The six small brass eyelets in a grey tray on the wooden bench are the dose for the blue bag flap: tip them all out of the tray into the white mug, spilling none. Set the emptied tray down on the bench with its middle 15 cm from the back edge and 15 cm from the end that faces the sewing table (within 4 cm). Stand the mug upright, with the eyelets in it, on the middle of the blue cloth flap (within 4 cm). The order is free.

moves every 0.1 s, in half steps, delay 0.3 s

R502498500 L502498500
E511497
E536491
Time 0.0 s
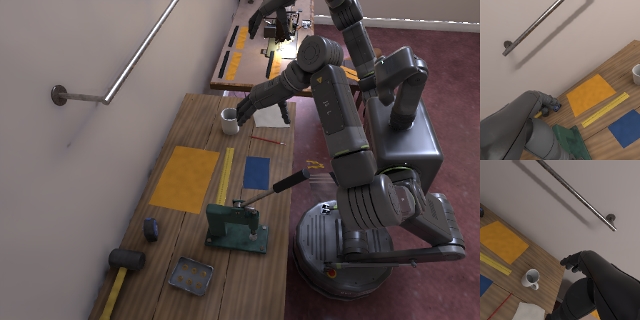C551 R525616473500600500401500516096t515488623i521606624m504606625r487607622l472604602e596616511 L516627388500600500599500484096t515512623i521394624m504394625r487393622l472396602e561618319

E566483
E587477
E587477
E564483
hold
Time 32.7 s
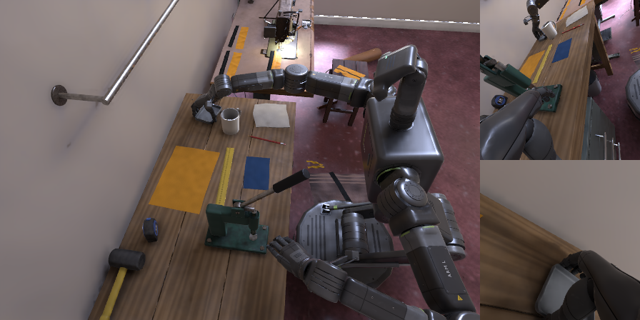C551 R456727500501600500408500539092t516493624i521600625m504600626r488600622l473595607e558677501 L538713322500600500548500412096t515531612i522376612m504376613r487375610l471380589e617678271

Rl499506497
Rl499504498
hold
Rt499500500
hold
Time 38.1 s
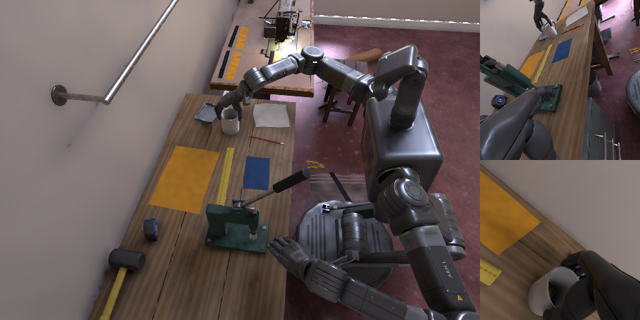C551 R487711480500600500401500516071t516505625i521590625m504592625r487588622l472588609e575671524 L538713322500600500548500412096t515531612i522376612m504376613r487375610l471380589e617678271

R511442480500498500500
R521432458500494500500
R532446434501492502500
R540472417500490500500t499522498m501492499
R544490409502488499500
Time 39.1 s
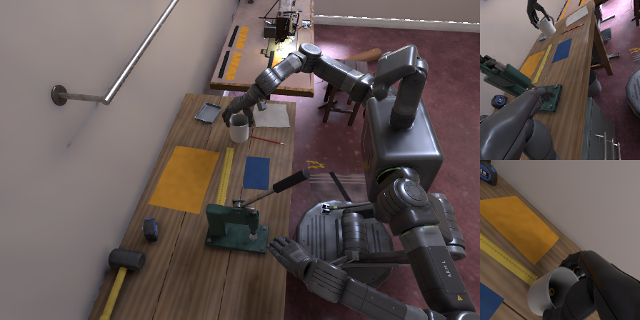C551 R499698454500600500400500506071t516505625i521589625m504592625r487587622l472587609e570665518 L538713322500600500548500412096t515531612i522376612m504376613r487375610l471380589e617678271

R545498407499488498500
R544502409500488500500
R538520422500490500500t498522499
R530536439500492500500
R519538468
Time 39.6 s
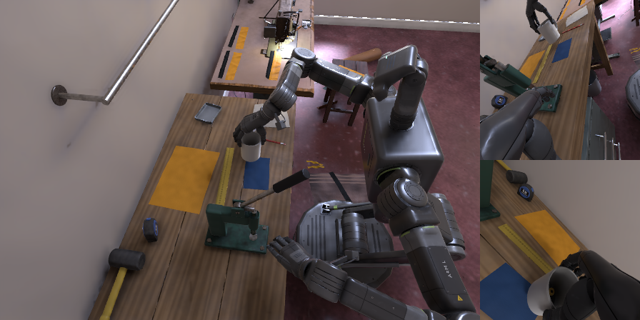C551 R510699429500600500400500495071t516505625i521589625m504592625r487587622l472587609e562662507 L538713322500600500548500412096t515531612i522376612m504376613r487375610l471380589e617677271

R509528490
R503514501
hold
hold
R503504501
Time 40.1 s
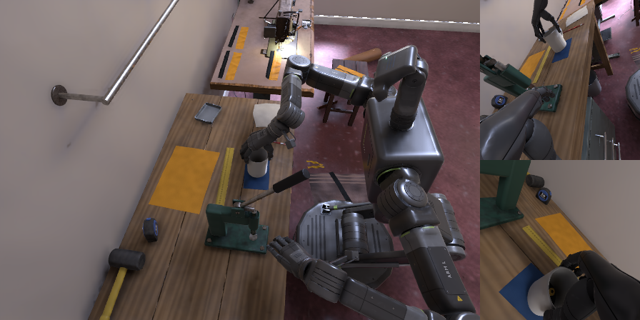C551 R515707418500600500400500490071t514504625i521589625m504591625r487587622l472587609e557665499 L538713322500600500548500412096t515531612i522376612m504376613r487375610l471380589e617677271

R503514501
R501514502
R501510502t500517499i500492500m501494499
R503504501t500506500i500497500m500498500r500499500
Rt500499500i500501500m500501500r500501500l500501500
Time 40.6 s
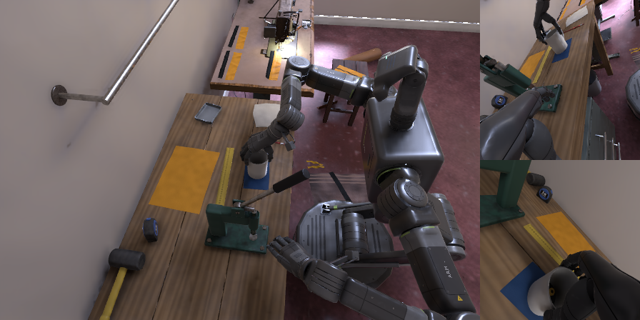C551 R515710418500600500400500490071t514504625i521589625m504591625r487587622l472587609e557667499 L538713322500600500548500412096t515531612i522376612m504376613r487375610l471380589e617677271

Rt500499500i500501500m500501500r500502500l500502500
Rt500499500i500502500m500502500r500502500l500501500
Rt500498500i500502500m500502500r500503500l500502499
Rt500494500i500506500m500505500r500507500l500506498
Rt500491500i499506501m500508500r500510500l500512495
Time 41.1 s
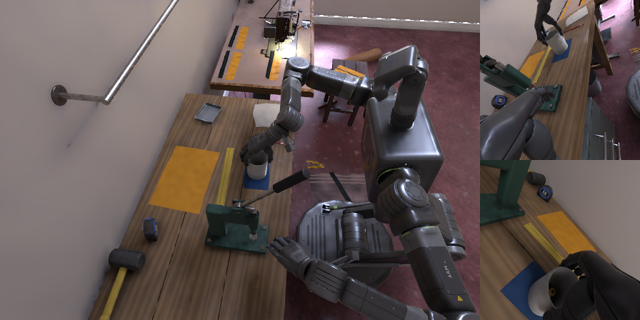C551 R515711418500600500400500490075t515502624i521591625m504593625r487589622l472589609e556668499 L538713322500600500548500412096t515531612i522376612m504376613r487375610l471380589e617677271

Ri499505500m500506500r500509500
Ri500504500r500506500l500506497
hold
hold
hold
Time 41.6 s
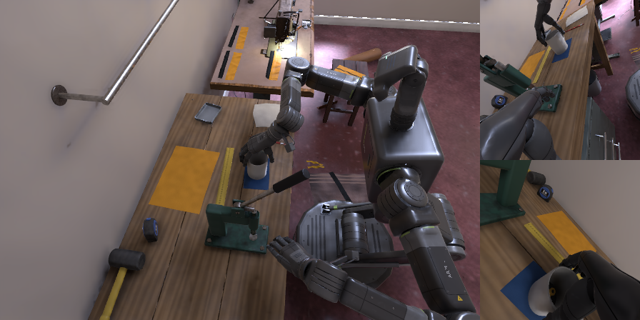C551 R515711418500600500400500490092t514493624i521598626m504601625r487600622l472598606e556668499 L538713322500600500548500412096t515531612i522376612m504376613r487375610l471380589e617677271

R501482502t501495499i500505499m500505500r501505500l500505497
R503462503
R511436504498500505500l500504498
R521420508498500512500
R536420513499500522500
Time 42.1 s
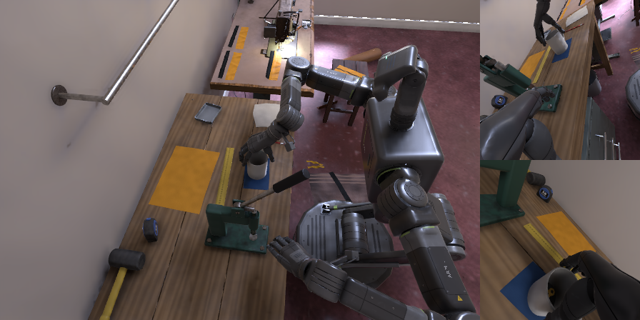C551 R515709418500600500400500490096t515490624i521604625m504604625r488605622l472602604e556667499 L538713322500600500548500412096t515531612i522376612m504376613r487375610l471380589e617677271

R549434518497500528500
R557444521497500529500
R555450522497500528500
R545462518497500519500
R532474512498500512500
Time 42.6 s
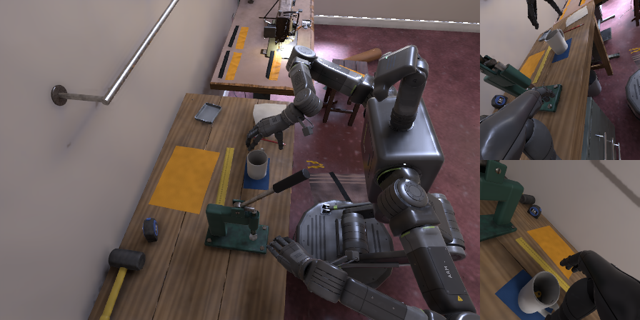C551 R523691421483599498402483490096t516488623i521604625m504606625r488607622l472605602e560658503 L538713322500600500548500412096t515531612i522376612m504376613r487375610l471380589e617677271

R516486506
hold
hold
hold
hold
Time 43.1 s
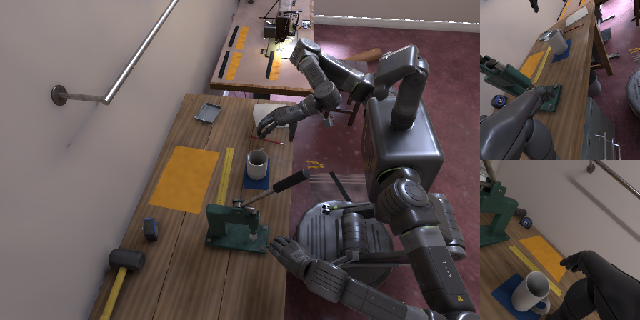C551 R531683424470595497405470491096t516488623i521604625m504606625r488607622l472605602e564653507 L538713322500600500548500412096t515531612i522376612m504376613r487375610l471380589e617677271

hold
hold
hold
hold
hold
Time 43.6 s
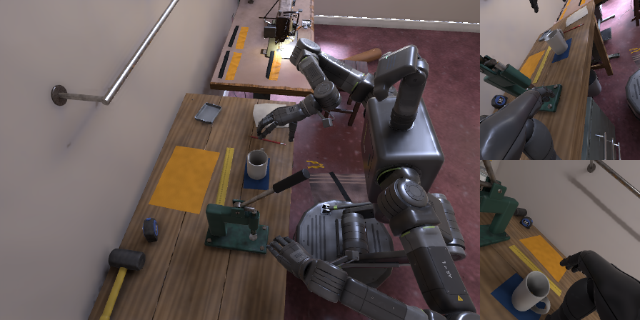C551 R530683424470595497405470491096t516488623i521604625m504606625r488607622l472605602e564653507 L538713322500600500548500412096t515531612i522376612m504376613r487375610l471380589e617677271

hold
hold
hold
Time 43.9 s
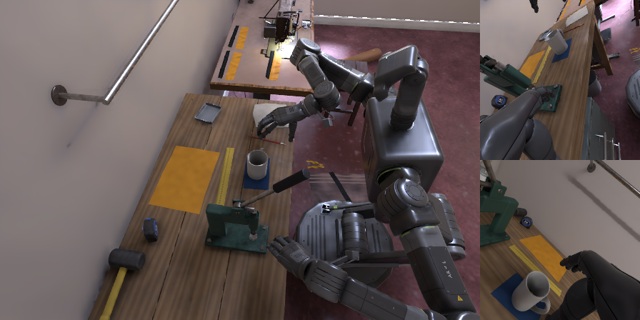C551 R530683424471596497405470491096t516488623i521604625m504606625r488607622l472605602e564653507 L538713322500600500548500412096t515531612i522376612m504376613r487375610l471380589e617677271

hold
hold
hold
hold
hold
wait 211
done
